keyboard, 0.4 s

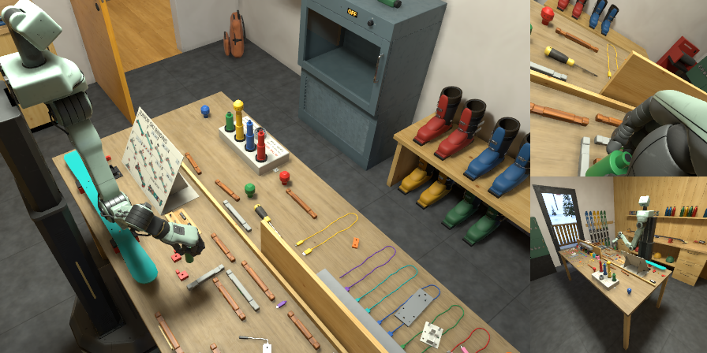R -272 1293 918, 0 100 -1, 98 0 18, 22, tips 20 35 149, 31 76 149, 8 75 150, -14 51 67. Base. Camera 2298, 0 71 71, 100 0 0

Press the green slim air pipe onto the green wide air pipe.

> d76 r15 w60 q9 x15
